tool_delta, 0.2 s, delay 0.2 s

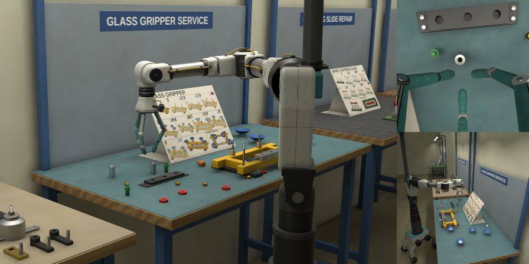R -181 528 2117, 0 100 0, -97 0 -24, 33, tips 0 -22 199, 20 11 199, -20 11 199. Base. Camera 618, 0 21 98, 100 -2 0

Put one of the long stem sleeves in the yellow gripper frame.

R529602515499500500499t500500500i500501500m500501500 B500500500
